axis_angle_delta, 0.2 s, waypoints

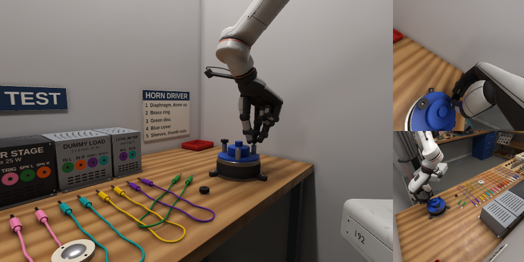R 262 -451 919, -1 2 -100, -74 -68 -1, 17, tips 22 47 176, 33 85 177, 9 86 177, -14 60 80, -31 59 72. Base. Camera 422 260 1038, 4 -99 -14, -100 -4 0

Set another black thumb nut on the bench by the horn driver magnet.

position: -0.1 0.1 0.4; rotation: -0.09 -0.01 1.00 7.5; gripper: 0.2; thumb: 0.0 1.2 -0.3; index: -0.1 -0.5 -0.1; middle: 0.0 -0.6 -0.3; ring: 0.0 0.1 0.0; little: 0.1 0.0 0.0
base: 0.0 0.0 0.0
